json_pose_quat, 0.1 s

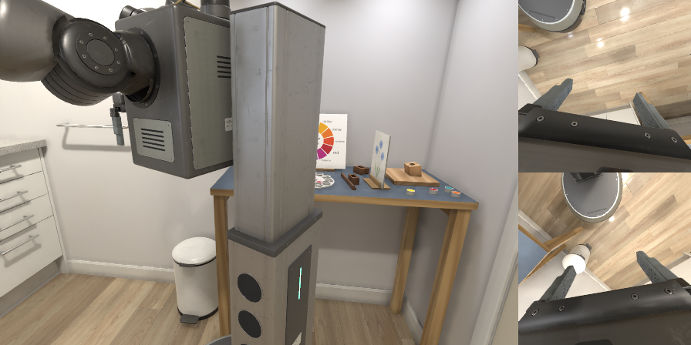R 314 44 1049, 0 0 -100, 0 100 0, 110. L 344 532 974, 0 0 -100, 0 100 0, 110. Base. Camera -395 456 1170, 56 -78 -28, -81 -59 0
{"right": {"position": [0.314, 0.044, 1.049], "rotation": [0.000, -0.001, -1.000, 0.000], "gripper": 0.110}, "left": {"position": [0.344, 0.532, 0.974], "rotation": [0.000, 0.000, -1.000, 0.001], "gripper": 0.110}, "base": [0.000, 0.000, 0.000]}

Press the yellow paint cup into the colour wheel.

{"left": {"position": [0.344, 0.531, 0.974], "rotation": [0.000, 0.000, -1.000, 0.000]}, "base": [0.000, 0.000, -0.120]}
